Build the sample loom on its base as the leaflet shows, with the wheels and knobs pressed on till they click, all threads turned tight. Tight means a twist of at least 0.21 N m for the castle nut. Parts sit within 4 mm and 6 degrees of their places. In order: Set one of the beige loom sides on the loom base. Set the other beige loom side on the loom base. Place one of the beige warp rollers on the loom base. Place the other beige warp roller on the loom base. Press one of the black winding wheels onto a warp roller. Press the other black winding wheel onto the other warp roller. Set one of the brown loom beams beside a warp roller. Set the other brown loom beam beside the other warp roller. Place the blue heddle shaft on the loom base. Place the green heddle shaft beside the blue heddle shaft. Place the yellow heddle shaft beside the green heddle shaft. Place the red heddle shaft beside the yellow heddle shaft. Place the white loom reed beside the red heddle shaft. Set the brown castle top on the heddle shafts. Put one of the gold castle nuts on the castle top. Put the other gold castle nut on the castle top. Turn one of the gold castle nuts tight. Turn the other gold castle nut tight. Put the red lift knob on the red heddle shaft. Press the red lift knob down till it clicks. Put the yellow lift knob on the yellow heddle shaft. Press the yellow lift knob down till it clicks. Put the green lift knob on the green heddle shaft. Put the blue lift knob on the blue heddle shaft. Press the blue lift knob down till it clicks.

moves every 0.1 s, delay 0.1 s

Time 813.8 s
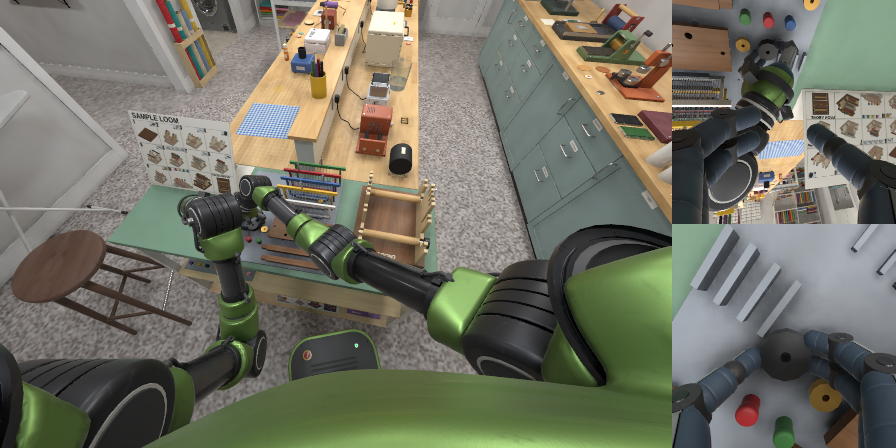C558 R419688365491598516584499554033t500474645i512524647m488525647e501621306 L420630343487582556402481505038t500528646i512473647m488473647e445654255

Rt500532484i500474490m500474490
Rt500531485m500473490
Rt500530486i500473490
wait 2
R504485501498503502500
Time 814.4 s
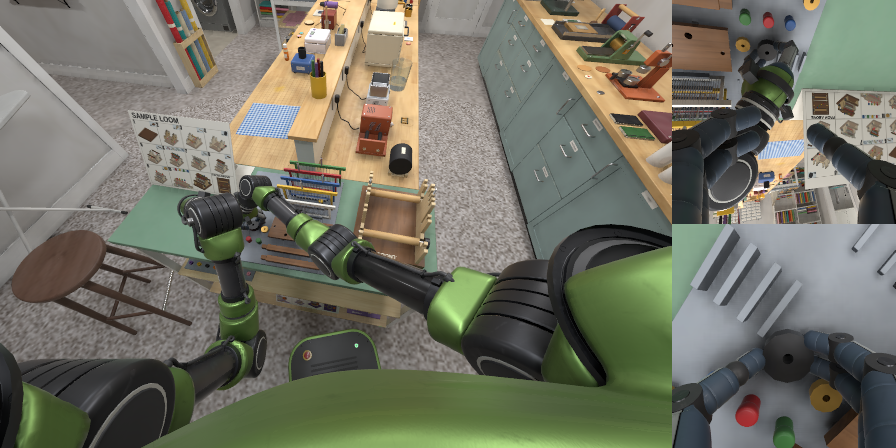C558 R419688365491598516584499554030t500477644i512524646m488525646e501621306 L420630343487582556402481505038t500528646i512473647m488473647e445654255

R510469504495507503500
R524452510491515505500
R539442516487521507500 L504499500t500503500i500497500m500497500
R554439521485525509500 L516499503499502502500
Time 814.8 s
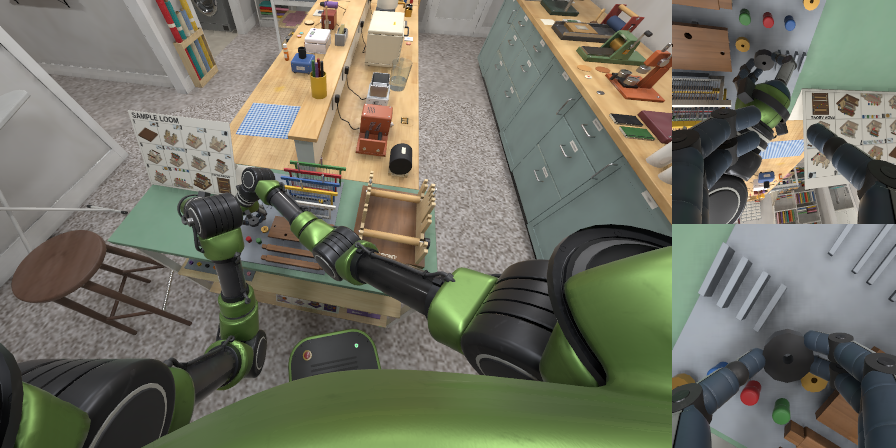C558 R422679367488599511588505547030t500477644i512524646m488525646e504623306 L420630343487582556402481505038t500528646i512473647m488473647e445654255

R564440523484527510500 L532499508499505504500
R572444525484526511500 L553499513499510507500
R577448526485525511500 L568498517499513509500
R581453526486524513500 L580498520499516510500
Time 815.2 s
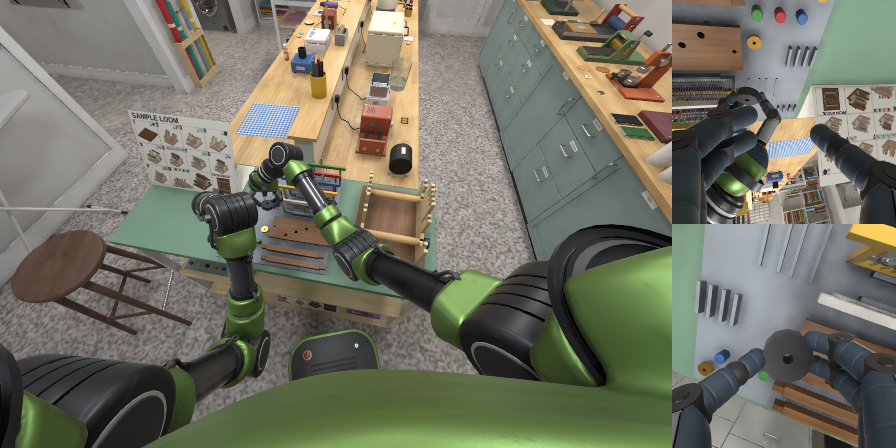C558 R441661374479598500596520519030t500477644i512524646m488525646e515630308 L429630345486582556403477511043t500531646i512470647m488470647e447654256

R583457526486522514500 L586498522500517511500
R585462525487521515500 L589499522500518511500
R587465525488520516500 L590499522500519512500
R589470523489519516500 L590499522500519511500
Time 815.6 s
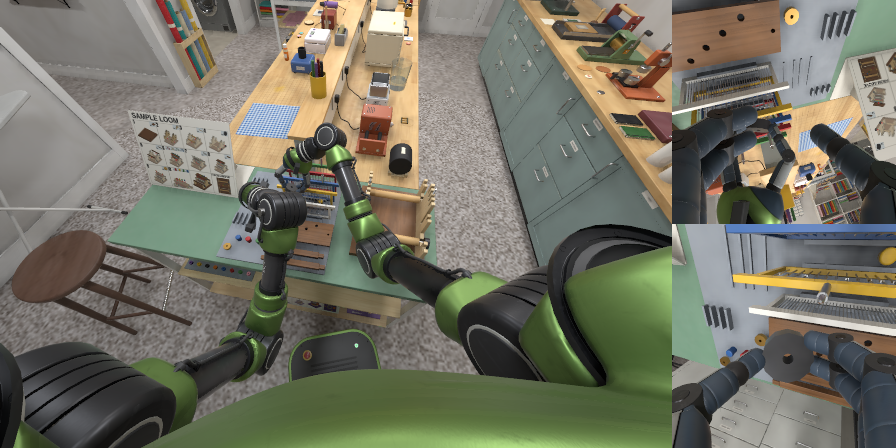C558 R462649381466594493594534495030t500477644i512524646m488525646e529634310 L451630351486581557409467525043t500531646i512470647m488470647e453653259

R590473521489519517500t500529487m500472489 L589499523500520511500
R591476518489518517500 L589500523500521511500
R591478516488518517500 L588501524501521511500
R592481513488517516500 L588501525501522511500
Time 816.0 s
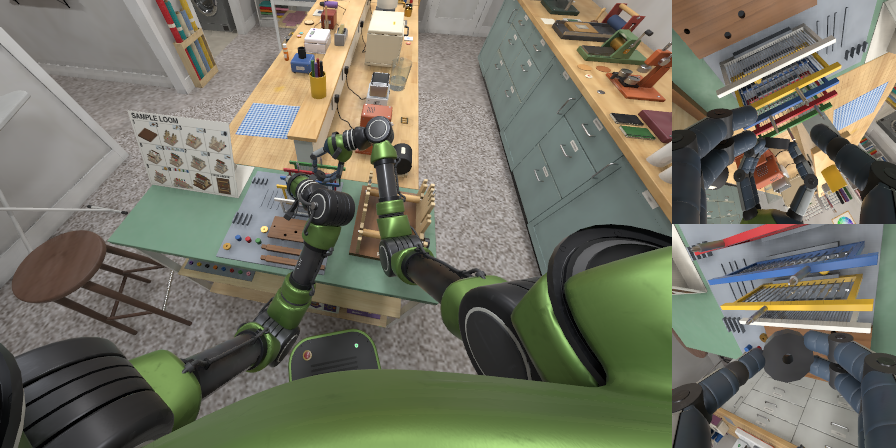C558 R492640389446584491582549469030t500477644i512524646m488525646e544637311 L481630360488579560423455545043t500531646i512470647m488470647e463650264

R593483510488517516500 L587502526500522510500
R594485506488517516500 L587504527500523510500
R594487503488517516500 L586506527500524510500
R594489500488517516500 L584511528500525511500
